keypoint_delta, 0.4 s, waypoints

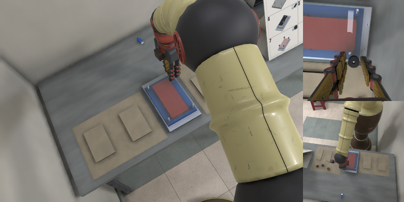R -32 833 519, 0 100 -1, -58 1 82, 32. Base. Camera 900, -12 90 43, 99 13 0

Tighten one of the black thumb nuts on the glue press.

R500499499504501531495500472 B500500500
